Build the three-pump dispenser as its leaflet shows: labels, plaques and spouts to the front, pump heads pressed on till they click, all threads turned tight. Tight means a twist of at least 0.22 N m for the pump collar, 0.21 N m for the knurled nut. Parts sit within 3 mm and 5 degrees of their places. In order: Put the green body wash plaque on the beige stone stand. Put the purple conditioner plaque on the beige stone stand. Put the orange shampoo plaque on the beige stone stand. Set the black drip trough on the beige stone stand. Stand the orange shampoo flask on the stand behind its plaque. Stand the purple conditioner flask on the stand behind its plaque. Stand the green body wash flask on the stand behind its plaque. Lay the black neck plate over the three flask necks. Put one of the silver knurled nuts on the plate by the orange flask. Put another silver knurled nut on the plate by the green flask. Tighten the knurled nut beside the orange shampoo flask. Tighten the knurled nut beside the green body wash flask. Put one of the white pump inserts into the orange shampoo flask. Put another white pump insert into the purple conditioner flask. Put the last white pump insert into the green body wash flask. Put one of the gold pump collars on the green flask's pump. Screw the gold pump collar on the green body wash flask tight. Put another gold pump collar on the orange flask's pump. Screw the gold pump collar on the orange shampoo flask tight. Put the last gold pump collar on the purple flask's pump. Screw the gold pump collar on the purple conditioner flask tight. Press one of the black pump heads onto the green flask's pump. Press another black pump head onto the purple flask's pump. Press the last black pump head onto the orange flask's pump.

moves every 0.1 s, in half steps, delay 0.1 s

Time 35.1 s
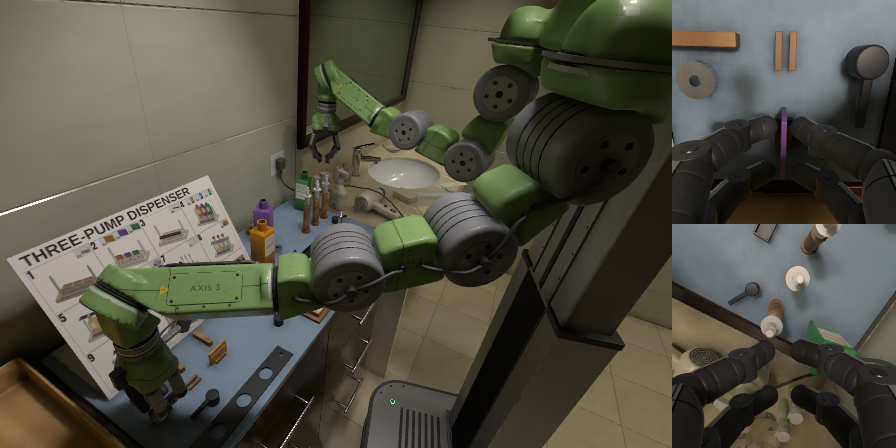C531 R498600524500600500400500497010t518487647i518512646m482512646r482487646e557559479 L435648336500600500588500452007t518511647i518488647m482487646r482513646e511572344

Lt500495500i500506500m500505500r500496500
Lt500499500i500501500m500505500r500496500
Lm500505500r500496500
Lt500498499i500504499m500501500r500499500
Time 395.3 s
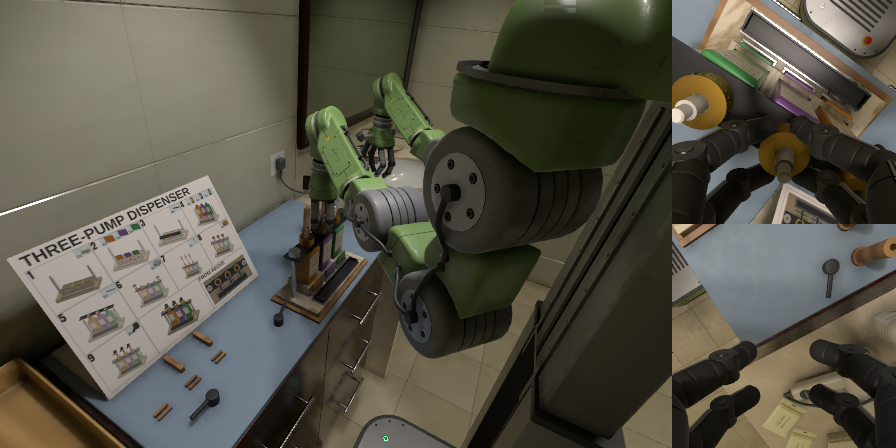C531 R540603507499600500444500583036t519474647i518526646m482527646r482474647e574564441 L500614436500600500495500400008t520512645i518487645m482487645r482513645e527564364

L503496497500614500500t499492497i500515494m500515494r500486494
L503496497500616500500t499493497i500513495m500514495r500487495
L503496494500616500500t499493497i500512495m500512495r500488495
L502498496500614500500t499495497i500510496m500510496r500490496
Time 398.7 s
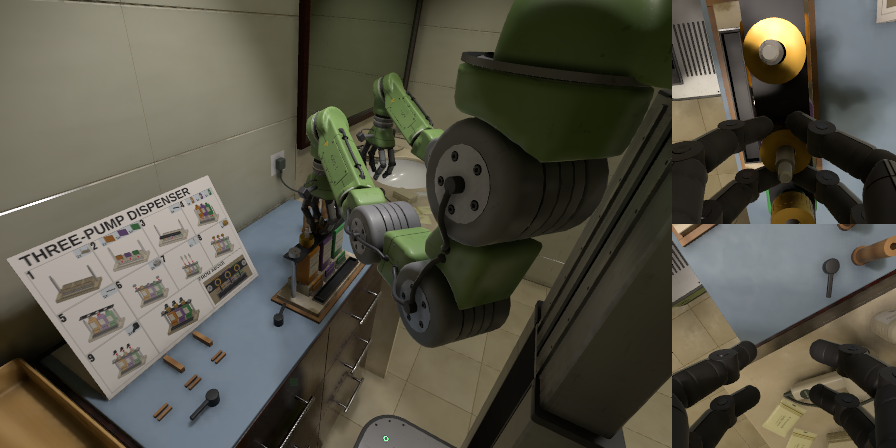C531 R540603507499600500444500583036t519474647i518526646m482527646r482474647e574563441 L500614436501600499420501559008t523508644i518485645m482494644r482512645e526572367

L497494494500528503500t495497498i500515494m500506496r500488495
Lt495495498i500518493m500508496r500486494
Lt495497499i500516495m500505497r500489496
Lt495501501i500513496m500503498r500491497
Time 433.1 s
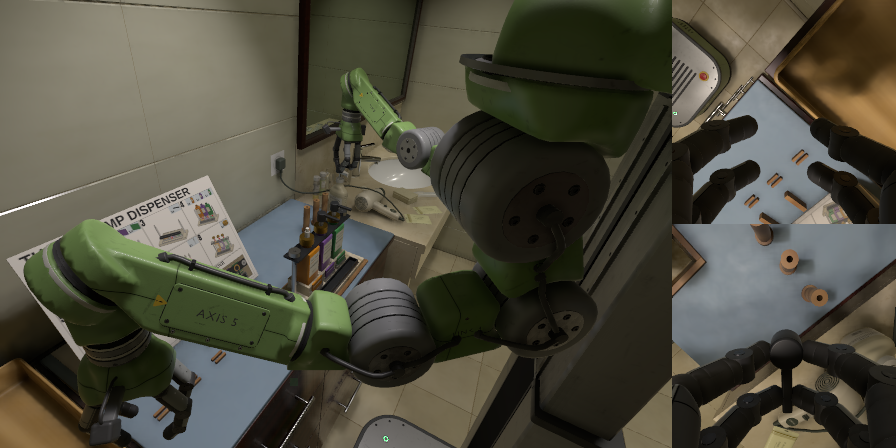C531 R516603514498600499461500592017t519485646i518519646m482511646r482493646e559564454 L449615311499600500402499478036t518526646i518473646m482475646r482526646e522576319

B486483480
B476472466
Rr500522489 B469463455
L518488508500500503500 B464458449
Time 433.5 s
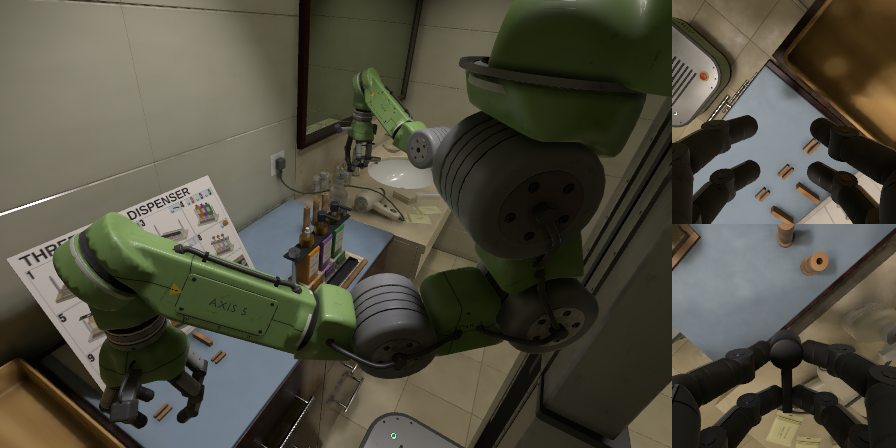C531 R531603519499600500466500594017t519485646i518519646m482511646r482493646e573564458 L452616320500600501401500483036t518526646i518473646m482475646r482526646e528576326

B462456447
B465459450
B470465457
B478475468
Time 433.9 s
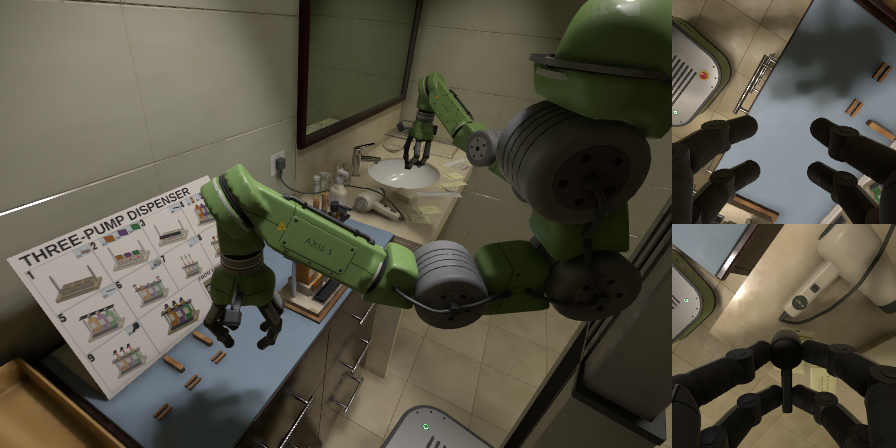C531 R584603535497600499481500598017t519486646i518518645m482511646r482493646e612564467 L475614351499600500400499499036t518526646i518473646m482475646r482526646e547576343

R486496491501498499500 B488486482
R489496494
hold
hold
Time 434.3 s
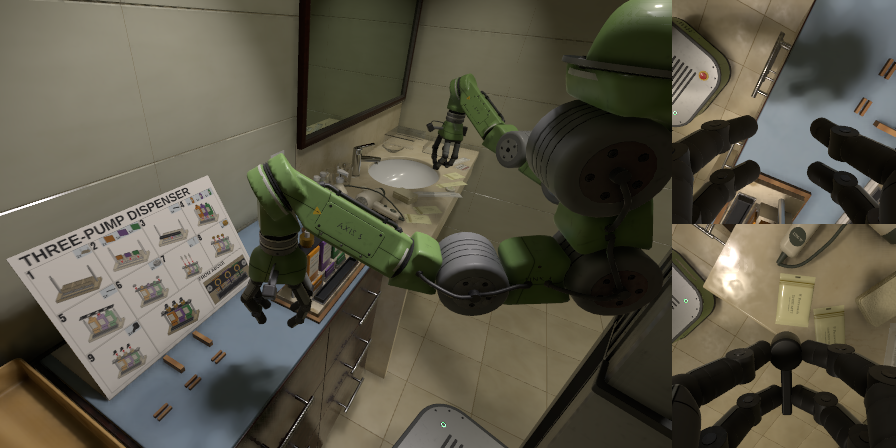C531 R603603538497600500487500599017t519486646i518518645m482511646r482493646e627564468 L483614361499600501400499505036t518526646i518473646m482475646r482526646e555577349

hold
L510494499
hold
hold
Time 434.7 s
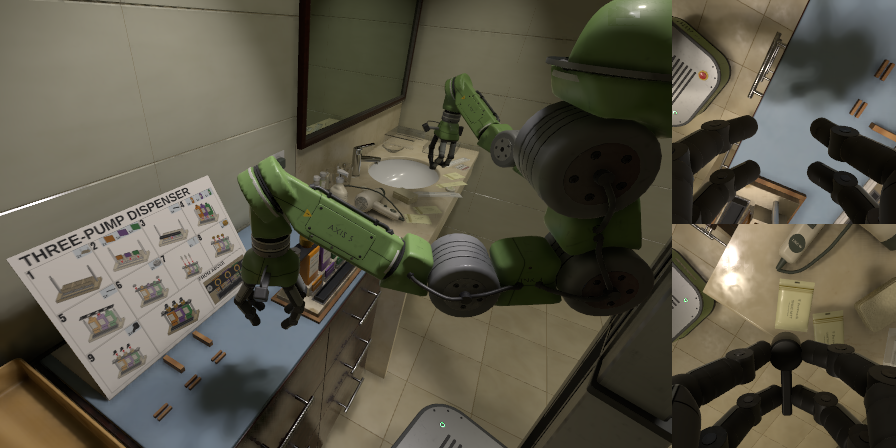C531 R601603538497600500486500599016t518486646i518518645m482511646r482493646e627564468 L481615360499600501400499505036t518526646i518473646m482475646r482526646e555576349

hold
hold
R478496476501472499500
R463494453503442500500
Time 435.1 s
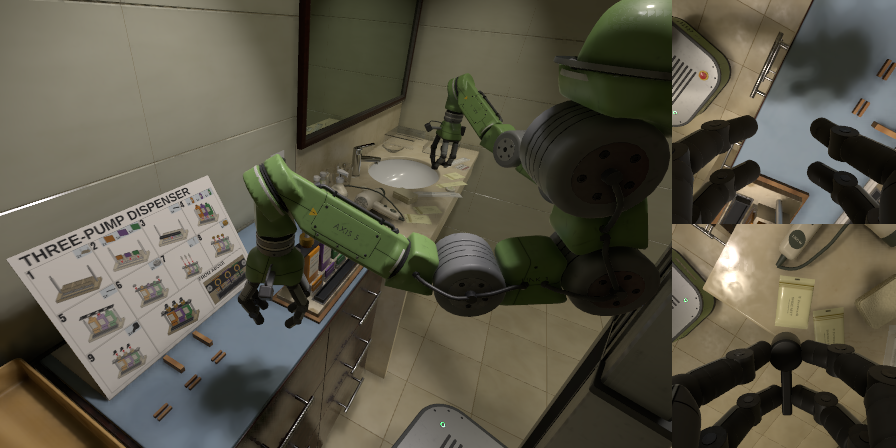C531 R602603538497600500486500599016t518486646i518518645m482511646r482493646e627564468 L482615360499600501400499505036t518526646i518473646m482475646r482526646e555576349

R452492435503420500500
R444490427503408500500
R440492425501402501500
R438492423500402500500
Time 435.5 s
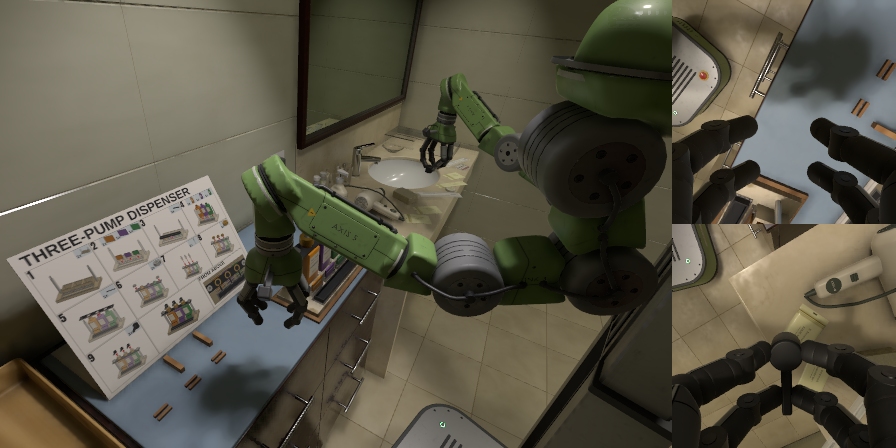C531 R592602526497600501436498577016t518486646i518518645m482511646r482493646e625563459 L482615360499600501400499505036t518526646i518473646m482475646r482526646e555576349

R438492426501404499500e485494460
R438492426503402500500e483504464
R440492425500402500500e483506467
R441492426501402499500m500478489r500523487e482504471
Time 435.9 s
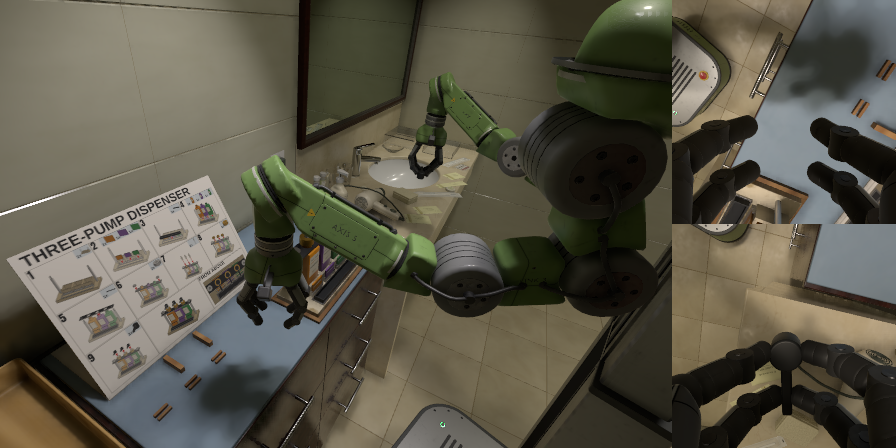C531 R580600511498600501403497523016t518486646i518518645m482511646r482493646e622562449 L482615360499600501400499505036t518526646i518473646m482475646r482526646e555577349

R438492426503402500500e480506475 Le499498501
R440492425501402501500e481502474
R441492426500402500500e480496475
R441492426501402499500e477496478
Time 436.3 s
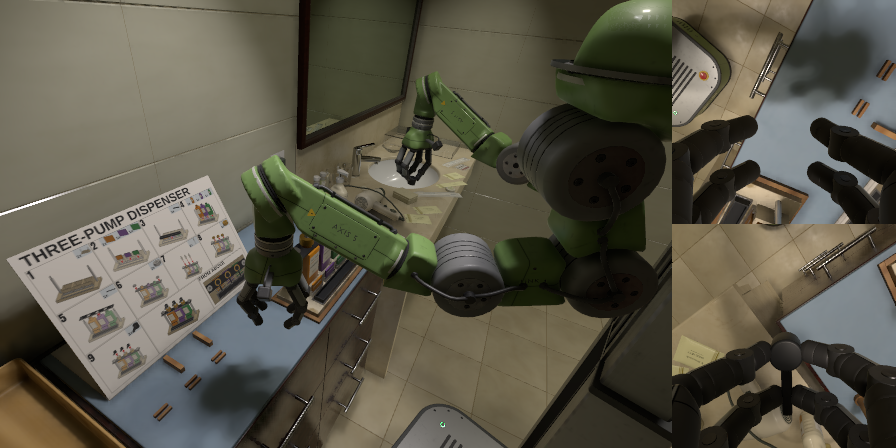C531 R564599493497600501417498444016t518486646i518518645m482511646r482493646e618563442 L482615360499600501400499505036t518526646i518473646m482475646r482526646e555576349

R440492428503404500500e475496479
R438492426501402501500e475494479
R441492426500402500500e471492480
R441492426501402499500e467494481
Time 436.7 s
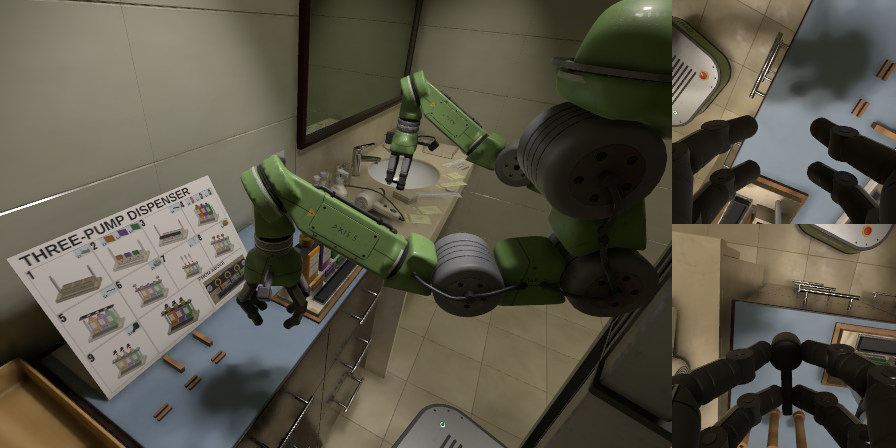C531 R551597477498600501477501403016t518486646i518518645m482511646r482493646e613562437 L482615360499600501400499505036t518526646i518473646m482475646r482526646e555576349

R441492426503402500500
R441492426501402501500
R441490426501404501500
R441490426501404501500
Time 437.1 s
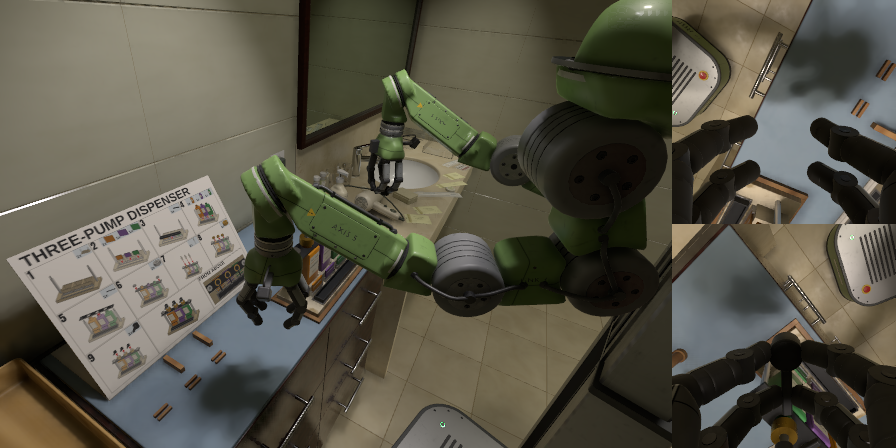C531 R537596461498600501549502413016t518486646i518518645m482511646r482493646e606559432 L482615360499600501400499505036t518526646i518473646m482475646r482526646e555576349

R441492426501402501500
R442492428503402500500e456482478
R442492428503404500500
R440490428501404501500
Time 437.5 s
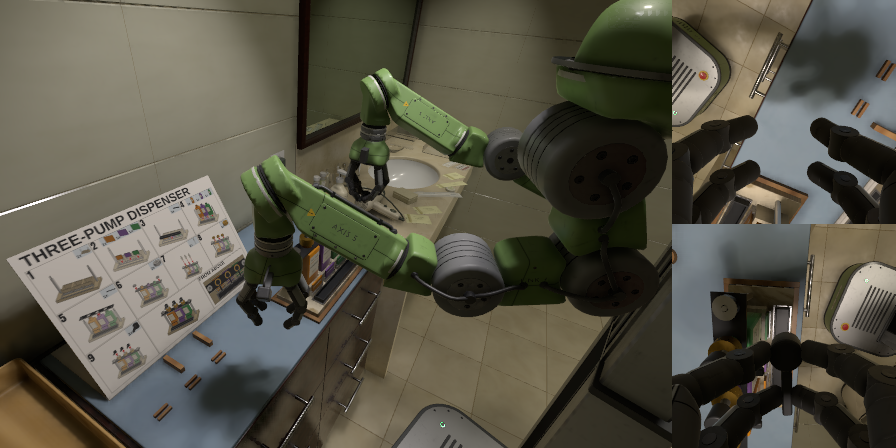C531 R524594445498600501595502468016t518486646i518518645m482511646r482493646e597554427 L482615360499600501400499505036t518526646i518473646m482475646r482526646e555576349

R440490428500402500500e447482475
R441492429500402500500e445490475 Le497500500
R441496429501404501500
R444504432501406501500
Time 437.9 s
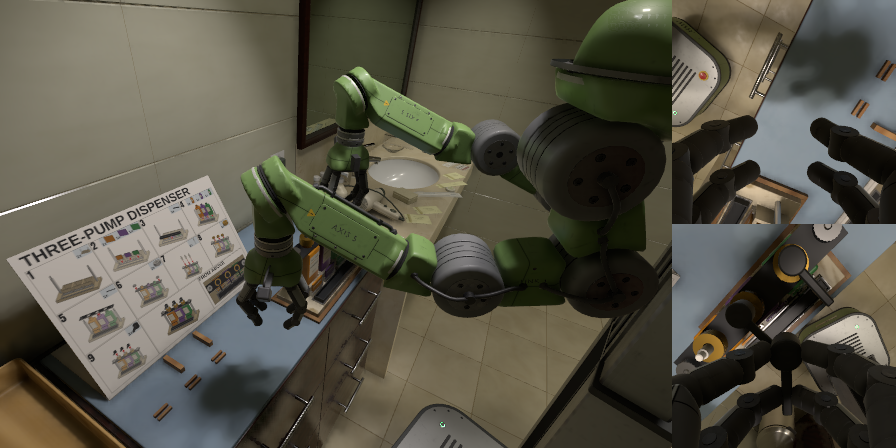C531 R510593429499600501592500540016t518486646i518518645m482511646r482493646e586550421 L482615360499600501400499505036t518526646i518473646m482475646r482526646e555576349

R459522449501418501500
R476536468500438503500
R492528485500466503500
hold
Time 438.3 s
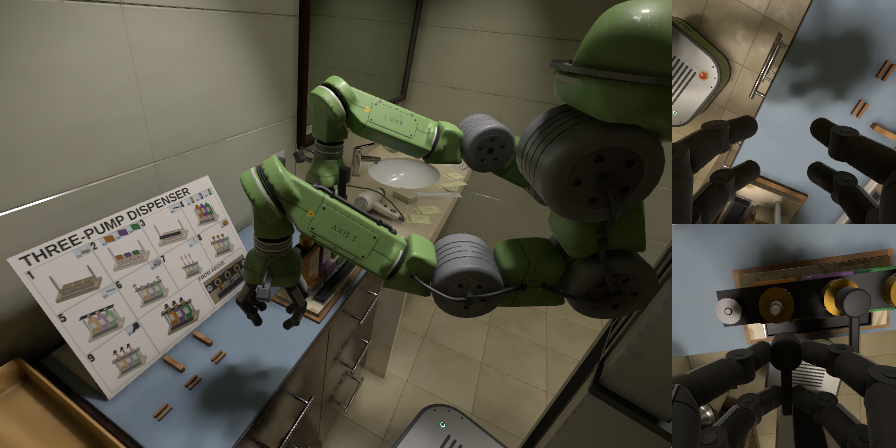C531 R500597417499600502552499585016t518486646i518518645m482511646r482493646e578547416 L482615360499600501400499505036t518526646i518473646m482475646r482526646e555576349

hold
hold
hold
hold
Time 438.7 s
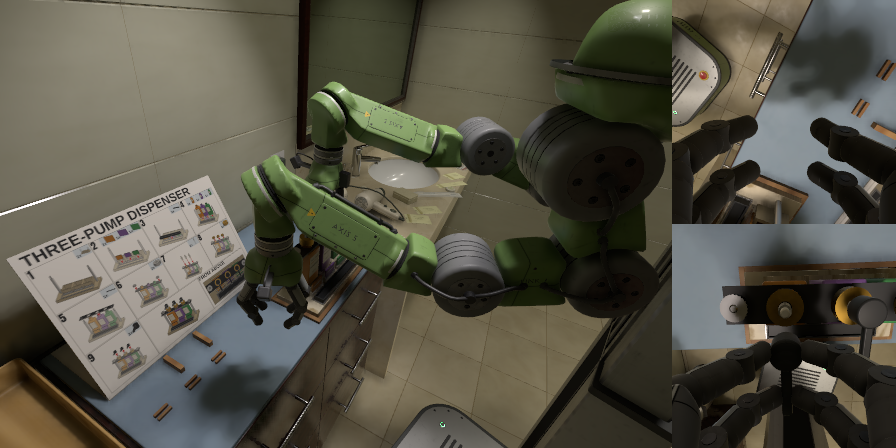C531 R500598416498600502548500588016t518486646i518518645m482511646r482493646e578548416 L482615360499600501400499505036t518526646i518473646m482475646r482526646e555576349

R504500502
R505500506
Rt500516492m500479490r500522488
hold
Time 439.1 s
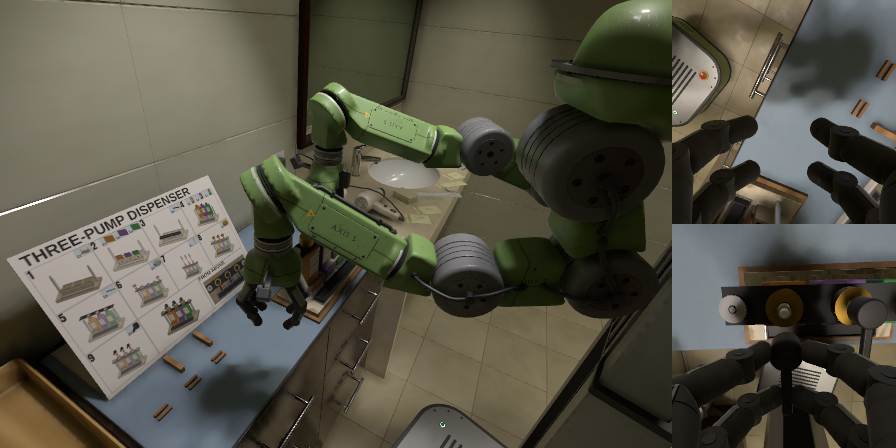C531 R500599417498600502548500588016t518486646i518518645m482511646r482493646e578548416 L482615360499600501400499505036t518526646i518473646m482475646r482526646e555576349

hold
hold
R483500508499498501500
R467502514499496501500e466500510 Le497498500
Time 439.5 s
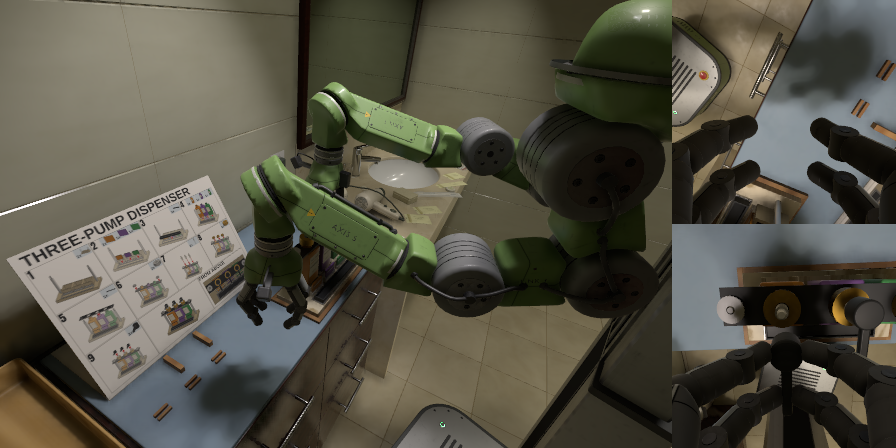C531 R500599417498600502548500588016t518486646i518518645m482511646r482493646e578548416 L482615360499600501400499505036t518526646i518473646m482475646r482526646e555576349

R475506512
R493512507
R501512501500500503500
R507512499
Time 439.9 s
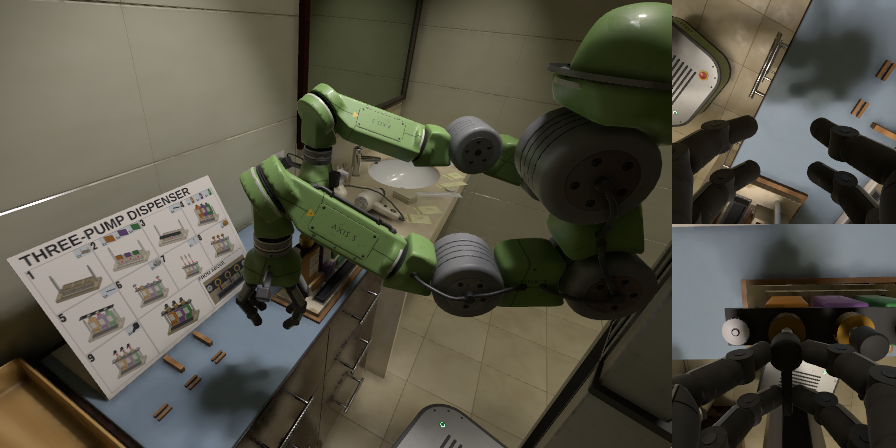C531 R495600419498600501547500588016t518486646i518518645m482511646r482493646e573548417 L482615360499600501400499505036t518526646i518473646m482475646r482526646e555576349

R506510497
R504514499
hold
hold
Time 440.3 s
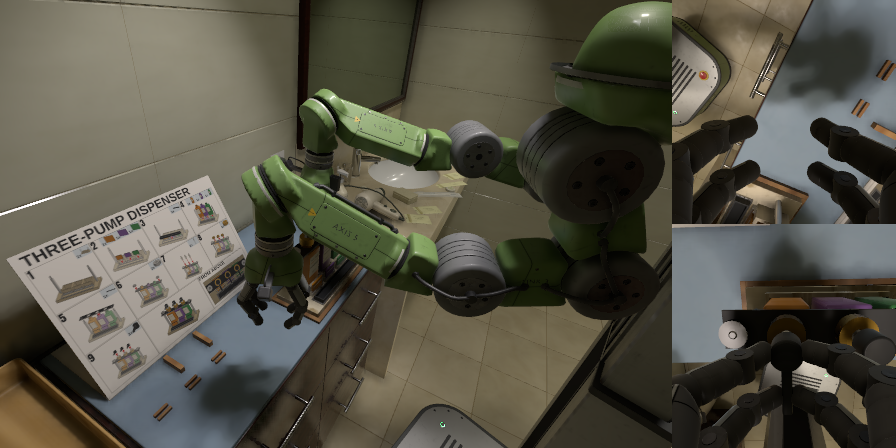C531 R495603419496600501547501588016t518486645i518518645m482511646r482493646e574550417 L482615360499600501400499505036t518526646i518473646m482475646r482526646e555576349

hold
R503506500t501520490i499471486m499473485r499528483
Rt501531481i499456471m499458469r500542467
Rt500538473i500448459m500450457r500549454
R503508500i500448458m500451456r500549453
R503514500499500499500
R503520500497500497500
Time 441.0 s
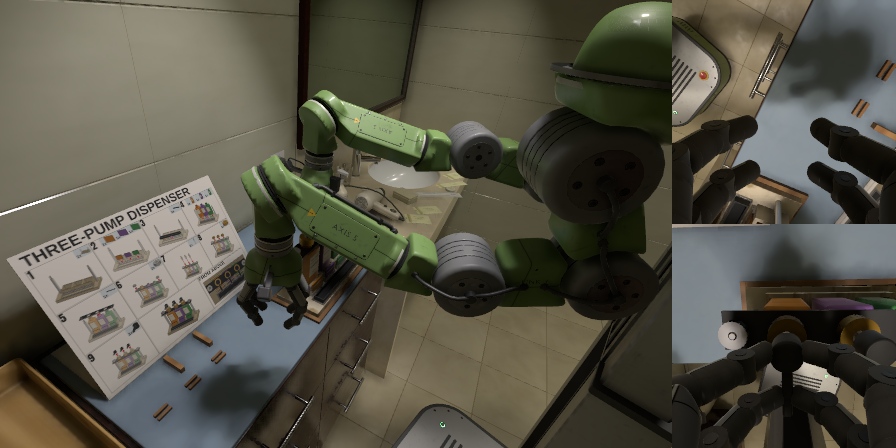C531 R495603419496600501547501588015t518487645i518518645m482511645r482494645e574551417 L482615360499600501400499505036t518526646i518473646m482475646r482526646e555576349

R503526500499500496500m500450456
R503532500497500494500
Ri500449460m500450455r500548452
R503524500
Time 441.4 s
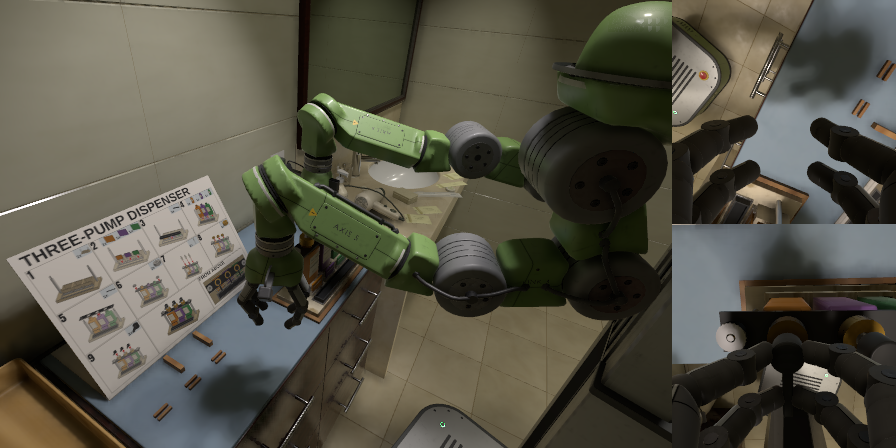C531 R495605419497600500547501588014t518487644i518518644m482511645r482494645e573551418 L482615360499600501400499505036t518526646i518473646m482475646r482526646e555576349

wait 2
R503512500t500521489i500469485m500469482r500530481
R503502500t500501500i500499500m500499500r500501500
R503502500t500499500i500500501m500501500r500499500
R503502500t500499500i500501500
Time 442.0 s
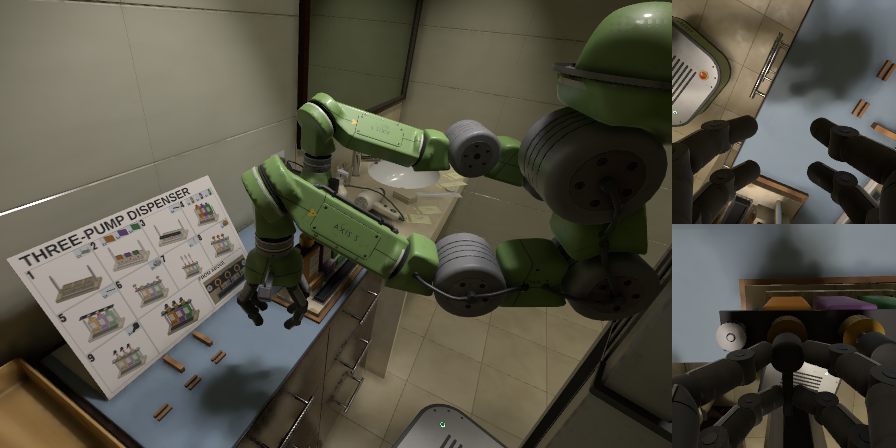C531 R495604419498600500547501588016t518487645i518519645m482512646r482493646e573550418 L482615360499600501400499505036t518526646i518473646m482475646r482526646e555576349

Rt500498499m500500499r500499499
R506494500t500498500i500501500m500501500r500498500
R506466503500502500500t500489501i500508500m500512500r500486500
R509438510500506500500t500489502i500511501m500514501r500480501
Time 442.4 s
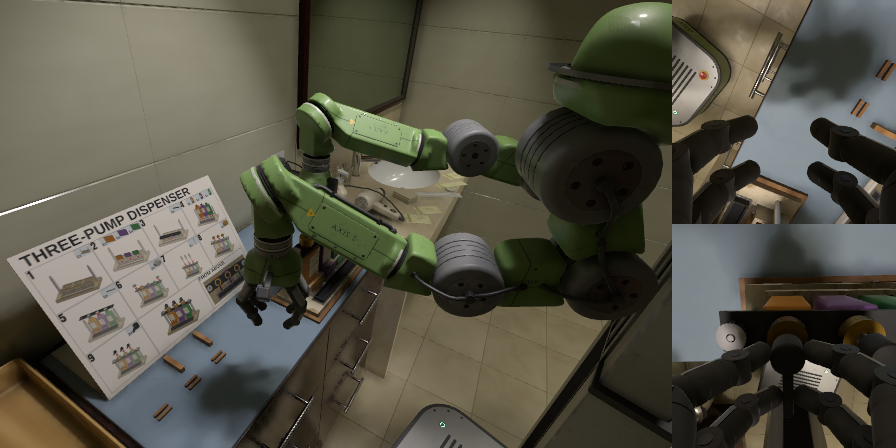C531 R495605419499600499547501588021t518484644i518521645m482514646r482491646e573550418 L482615360499600501400499505036t518526646i518473646m482475646r482526646e555576349

R525434539500512500500i500508501m500510501r500485501
R545450570500518500500t500498501i500502501
R554472589500520500500i500498500r500499500
R556486597500522500500i500496500
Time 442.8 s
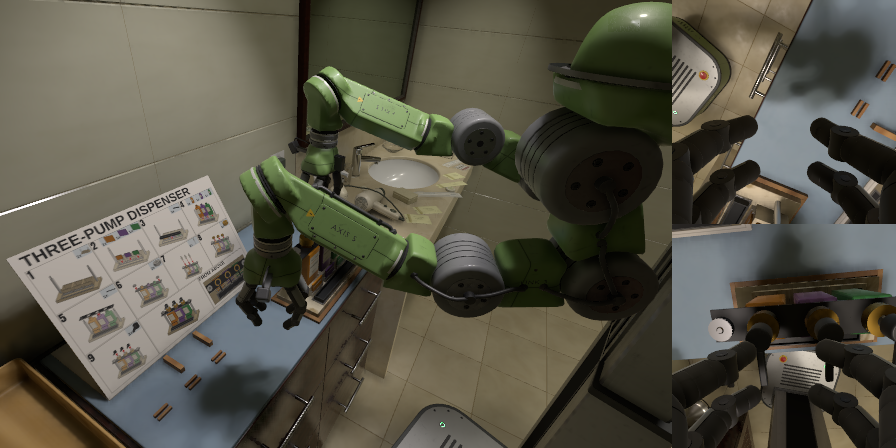C531 R498593425499600500552501585041t518474646i518530646m482526647r482474647e576545422 L482615360499600501400499505036t518526646i518473646m482475646r482526646e555576349

R558494599500522497500
R558496599500522497500
R556498597501522499500
R556496597501522499500
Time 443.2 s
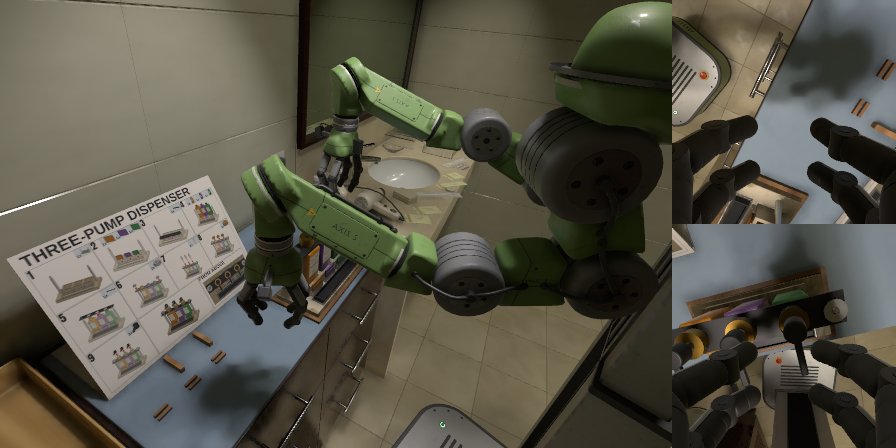C531 R509590446498600499565502576037t518474647i518527646m482526647r482474647e585546431 L482615360499600501400499505036t518526646i518473646m482475646r482526646e555576349

R558496596501520499500
R558496596500520500500
R556496597500522500500
R555494596500522500500
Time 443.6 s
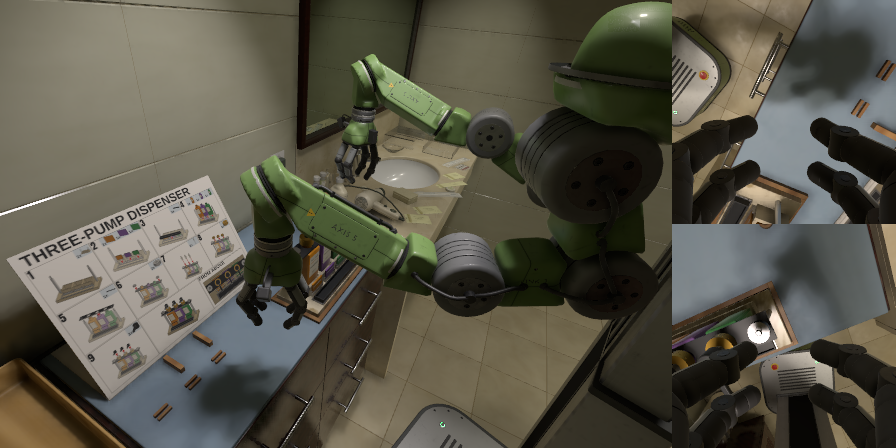C531 R522590470498600500578502563036t518474647i518526646m482526647r482474647e592547440 L482615360499600501400499505036t518526646i518473646m482475646r482526646e555576349

R550496584501518499500
R542498567501514499500
R524498538501508499500
hold
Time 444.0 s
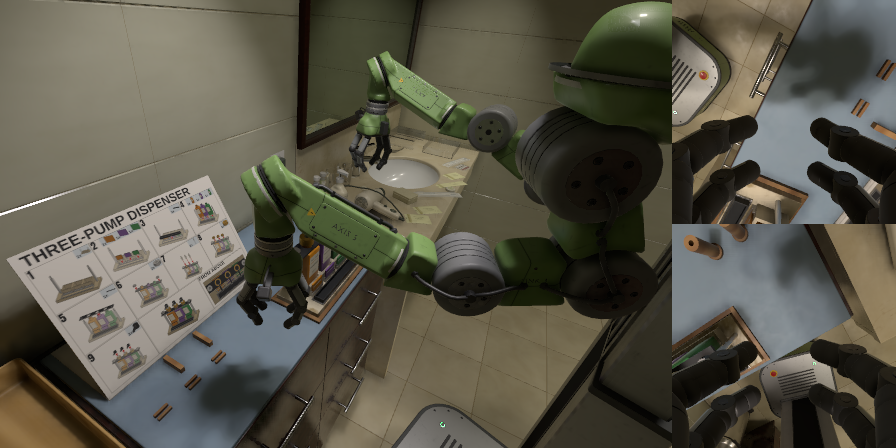C531 R532589488499600500586501551036t518474647i518526646m482526647r482474647e596546448 L482615360499600501400499505036t518526646i518473646m482475646r482526646e555576349

R503498500
R503498497
hold
hold
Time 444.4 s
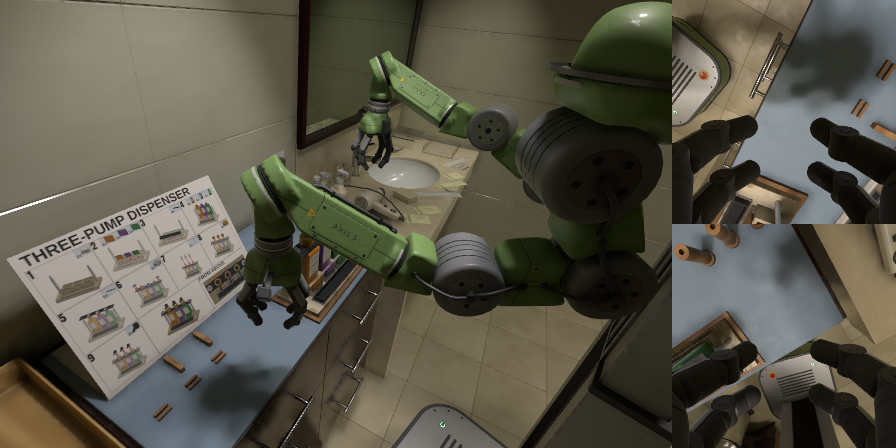C531 R533589490499600500586501550036t518474647i518526646m482526647r482474647e596546448 L482615360499600501400499505036t518526646i518473646m482475646r482526646e555576349

hold
hold
hold
hold
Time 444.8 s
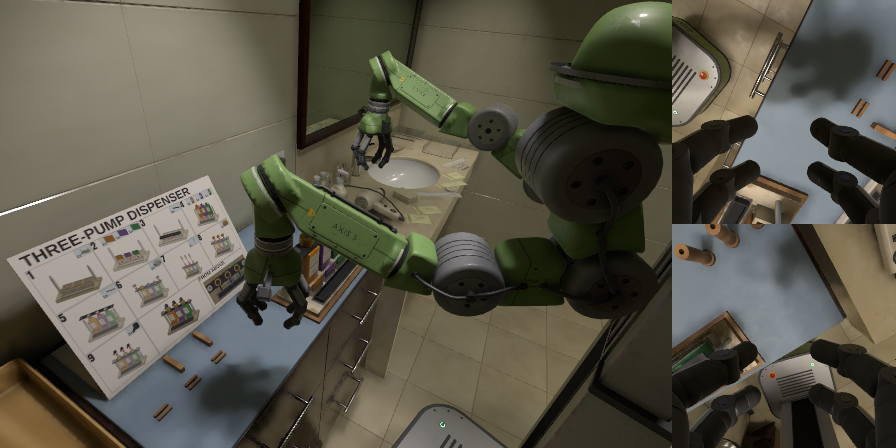C531 R533589490499600500586501550036t518474647i518526646m482526647r482474647e596546448 L482615360499600501400499505036t518526646i518473646m482475646r482526646e555576349

hold
hold
hold
hold
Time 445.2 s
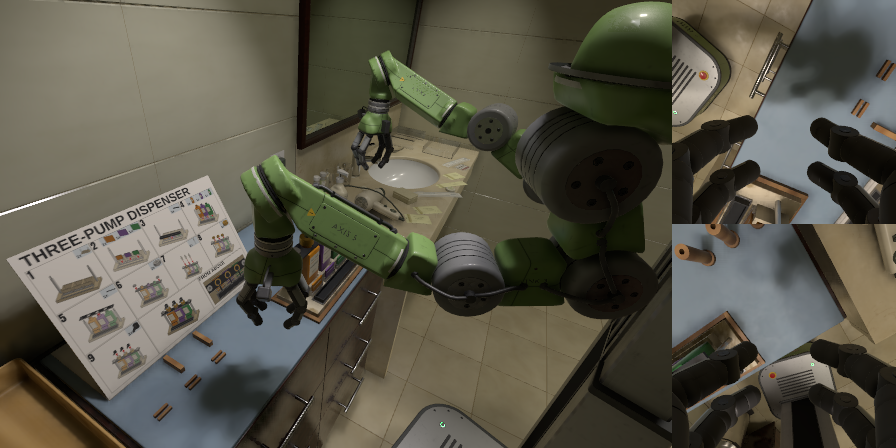C531 R533589490499600500586501550036t518474647i518526646m482526647r482474647e596546448 L482615360499600501400499505036t518526646i518473646m482475646r482526646e555576349

done
